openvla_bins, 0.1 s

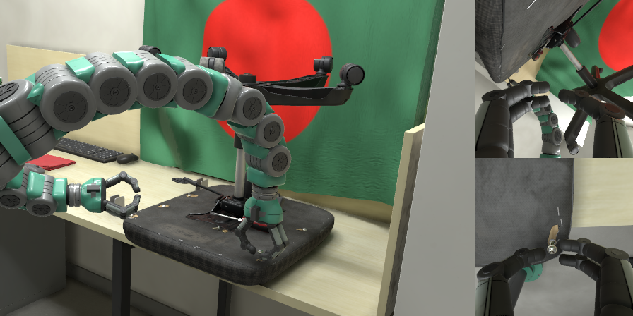R 52 229 1197, -6 97 25, 84 19 -51, 18, tips 0 -20 129, 12 16 131, -12 14 130. L -253 95 1336, 97 1 23, -11 -86 50, 11, tips 0 15 130, 12 -13 131, -12 -14 131. Camera 591, 7 -97 -25

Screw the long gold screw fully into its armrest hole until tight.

129 128 128 131 87 117 32 128 128 128 128 128 128 128 128 128 128 128 128 128 128 128 22 128 128 128 128 128 128 128 128 128
